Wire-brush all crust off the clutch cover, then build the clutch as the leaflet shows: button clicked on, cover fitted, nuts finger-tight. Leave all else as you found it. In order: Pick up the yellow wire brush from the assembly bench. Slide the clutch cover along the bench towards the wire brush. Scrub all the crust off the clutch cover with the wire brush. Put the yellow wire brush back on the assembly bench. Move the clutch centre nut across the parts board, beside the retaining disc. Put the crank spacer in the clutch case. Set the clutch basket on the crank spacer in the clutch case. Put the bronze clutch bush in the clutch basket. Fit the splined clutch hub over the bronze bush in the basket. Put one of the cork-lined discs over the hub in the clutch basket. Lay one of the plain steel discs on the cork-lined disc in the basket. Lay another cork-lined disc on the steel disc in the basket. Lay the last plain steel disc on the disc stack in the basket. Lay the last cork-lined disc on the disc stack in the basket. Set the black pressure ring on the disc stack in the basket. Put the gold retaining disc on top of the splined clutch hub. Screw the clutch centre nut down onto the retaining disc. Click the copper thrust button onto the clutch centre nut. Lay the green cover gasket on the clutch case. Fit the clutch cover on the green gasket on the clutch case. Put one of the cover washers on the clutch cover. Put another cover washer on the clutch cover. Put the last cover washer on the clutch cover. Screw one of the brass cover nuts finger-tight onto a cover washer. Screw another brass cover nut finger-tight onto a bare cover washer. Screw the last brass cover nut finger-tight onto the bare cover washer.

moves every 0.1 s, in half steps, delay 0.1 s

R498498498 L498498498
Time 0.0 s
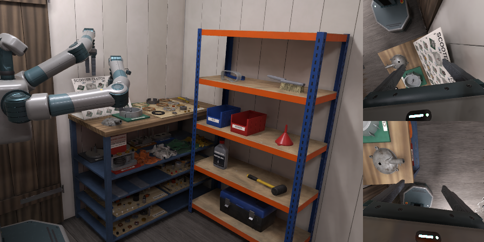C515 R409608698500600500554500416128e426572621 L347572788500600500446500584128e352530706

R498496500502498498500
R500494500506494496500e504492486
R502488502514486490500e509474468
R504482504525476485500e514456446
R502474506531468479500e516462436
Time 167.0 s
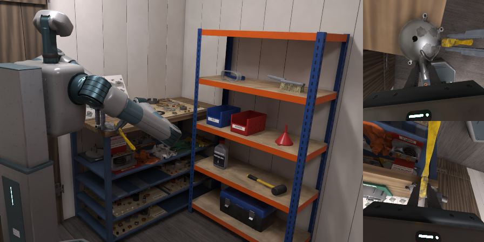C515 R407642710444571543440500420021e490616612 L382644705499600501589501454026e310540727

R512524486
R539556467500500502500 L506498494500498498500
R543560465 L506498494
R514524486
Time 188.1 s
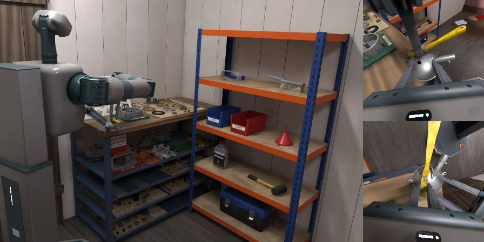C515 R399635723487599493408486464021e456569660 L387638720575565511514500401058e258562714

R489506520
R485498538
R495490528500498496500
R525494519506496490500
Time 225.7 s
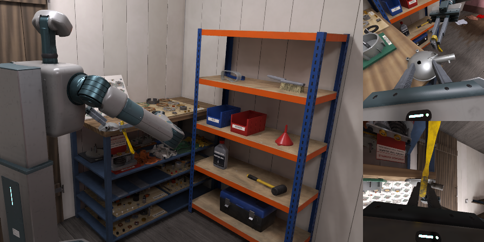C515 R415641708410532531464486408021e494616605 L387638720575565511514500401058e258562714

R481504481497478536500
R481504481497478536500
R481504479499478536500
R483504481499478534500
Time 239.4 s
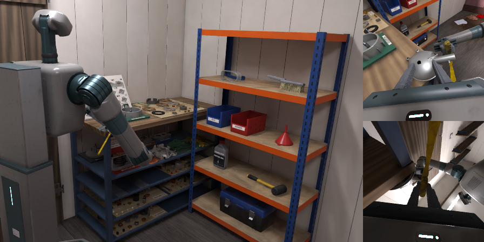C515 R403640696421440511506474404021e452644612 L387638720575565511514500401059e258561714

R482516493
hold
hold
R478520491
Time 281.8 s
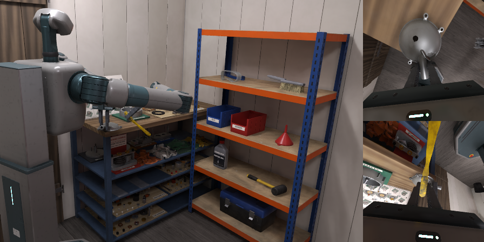C515 R423625712433571520471500404021e503577620 L389644703500600500599500488026e314546728

L534498501500444500500
L526498503500456500500
L518498503500470500500
L508498500502484500500
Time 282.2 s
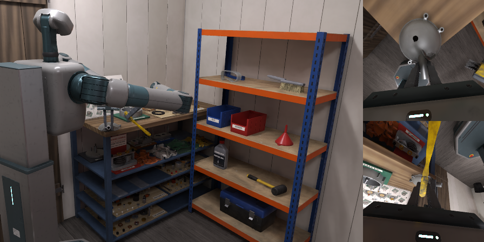C515 R423625712433571520471500404021e503578620 L396644704500600500597500523026e320547728

hold
hold
hold
L500498498500500500520
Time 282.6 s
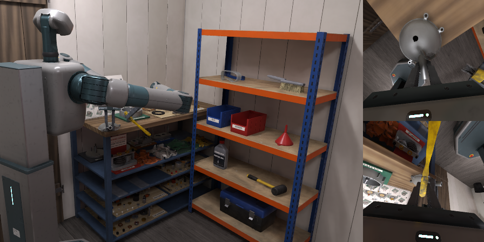C515 R423625712433571520471500404021e503578620 L397644704500600500595500530026e321547728

hold
hold
hold
L498496498
L498486498
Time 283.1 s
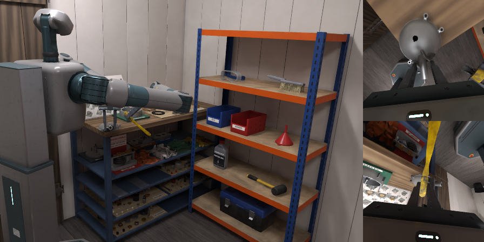C515 R423625712433571520471500404021e503578620 L397644704500600500595500530046e321547728

L498472500500502498500
L498452502502506496500
L494440504502516492512e474464497
L490448510507534484500
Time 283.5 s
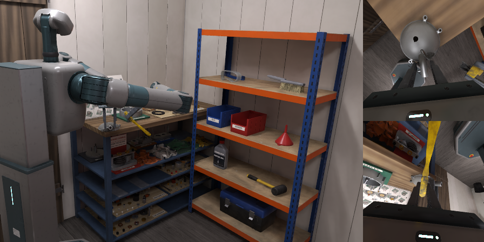C515 R423625712432571520471500404021e503578620 L397640704501600500596499529046e320545728

R498498498 L487466516509554474500
R496500498506498500500 L483484521513568468500
R494504496512496498500 L481492523517574467500
R492508494522492497500 L479496523523576467500e394522491
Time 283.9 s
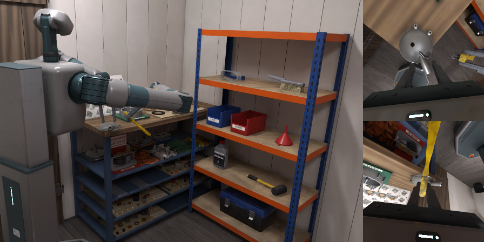C515 R423625712432571521472501404021e503578620 L395633707515599503599485500058e307542728

R490512492532490495500 L481494523527574467500e390522486
R486514490540486495500 L481494523533574467500e393524480
R486514488544486493500 L481492523537572467500e397526475
R486516488546486492500 L481494523541570467500e401528471
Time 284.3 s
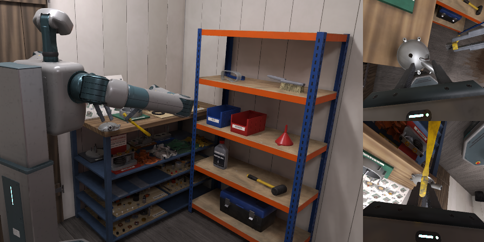C515 R422627711433568529478519404021e505582615 L392632712537592507582470451058e287546725

R484516487546488492500 L481492523545568467500e403528467
R486516488546488490500 L479492523549564470500
R484518485546488488500 L479492523551562470500
R486516486546490486500 L483500521549554474500
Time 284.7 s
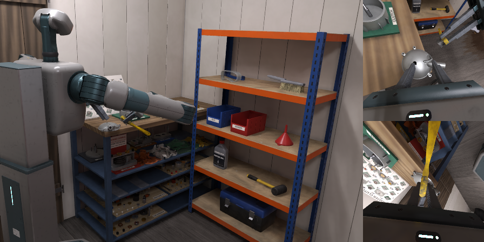C515 R419630709433561543487547413021e507588607 L388631716559580510547477415058e268550719

R486516488544490485500 L489512518543544477500
R488516488545492483500 L498530510529528485500
R486516488545492483500 L506544504516516493500e502530502
R486516486545492481500 L508546502506506496500e512530506
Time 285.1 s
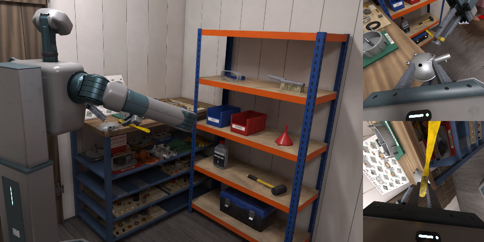C515 R417634707436553555498571430021e508595600 L386633720572568511517497402058e258556714

R488516486545494479500 L506538498e514526506
R488514486543496479500 L502524498
R486514486543496477500 L498524498
R488516488543498477500 L498526498
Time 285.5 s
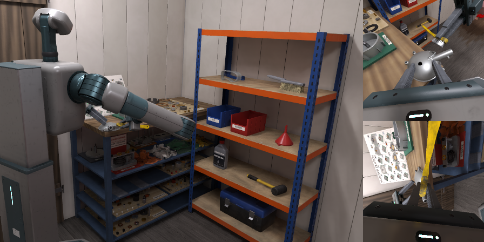C515 R414637705439544566511587452021e507603593 L387638721575566511514500401058e259560714

R488516490543498475500
R490516490541500475500
R490514490537500477500
R492510492529502483500e463560461
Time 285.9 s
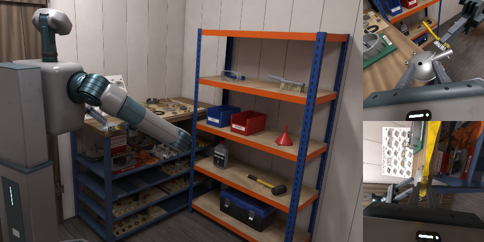C515 R412640703444534576525594477021e502616584 L387638721576565511514500401058e258561714

R494506494518502489500e469546471
R498502498510502494500
R500500498504500496500
hold
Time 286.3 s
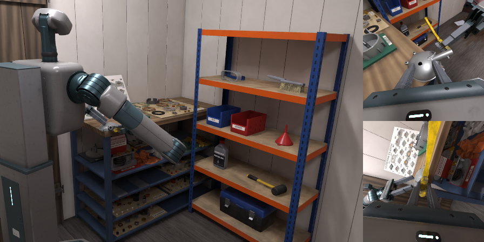C515 R411642701447528580533594490021e496625578 L387638721576565511514500401058e259561714

hold
hold
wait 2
R502500502
hold
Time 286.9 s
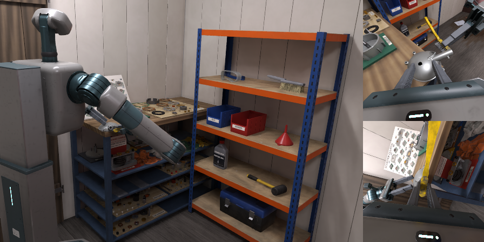C515 R411642701447528580534593490021e496625578 L387638721576565511514500401058e258561714

hold
hold
R494502514e488512512
R485504528500498500500e477520523
R479508533
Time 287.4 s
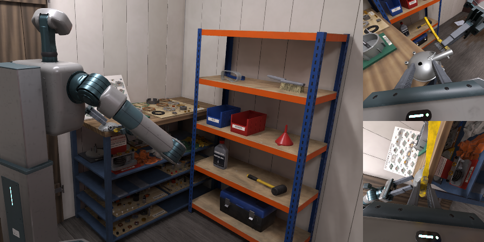C515 R411642702447528580534593491021e496625579 L387638721576565511514500401058e259561714

R479508529
R476508509
R476506493e472530495
R484504499e476526495
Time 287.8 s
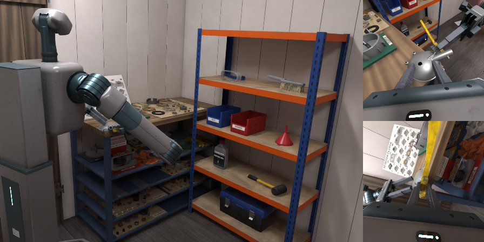C515 R408643706446528580535593491021e492628583 L387638721576565511514500401058e258561714

R504498514e492506506
R519494527
R527492533
R509498518
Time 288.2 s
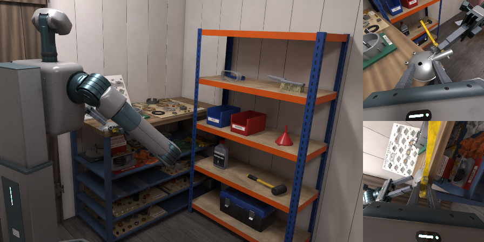C515 R408643706446528579534593491021e491629583 L387638721575565511515500401058e259561714

R488504502
R468508487 L498526496
R463510483
R480504497
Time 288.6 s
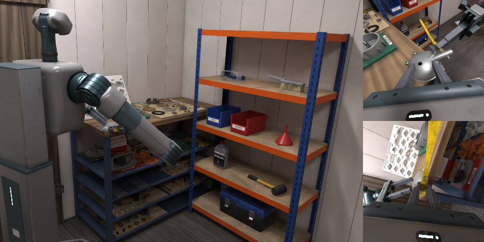C515 R408643707446528580535593491021e491629583 L387638721575565511515500401058e258561714

R504498514
R519494527
R527492533
R509498518
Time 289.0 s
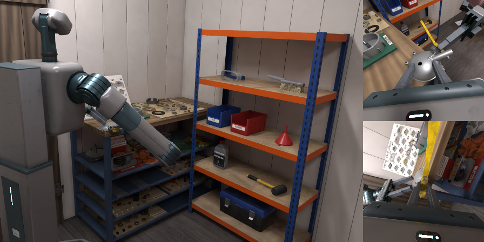C515 R408643707446528579534594491021e491629583 L387638721575565511515500401058e258561714

R486504500
R468508487
R463510483
R482504497
